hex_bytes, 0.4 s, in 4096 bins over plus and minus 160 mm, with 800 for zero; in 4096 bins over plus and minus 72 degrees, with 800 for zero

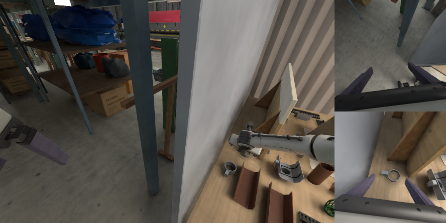R 425 588 524, 40 77 50, 78 0 -63, 109. L -312 262 197, -4 94 34, 99 0 11, 128. Base. Camera 654, 0 54 84, 100 0 0

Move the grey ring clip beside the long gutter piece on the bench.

81081A8C0800800800257800800800800800800000800800800
